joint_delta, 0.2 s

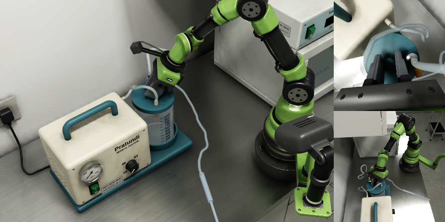R joints 6 26 112 36 17 121, 380 -14 215, 52 11 -84, 20 -98 0, 24. Camera 161 897 1048, 14 -70 -70, -99 -15 -4

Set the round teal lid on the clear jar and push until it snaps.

R496508481417523574476
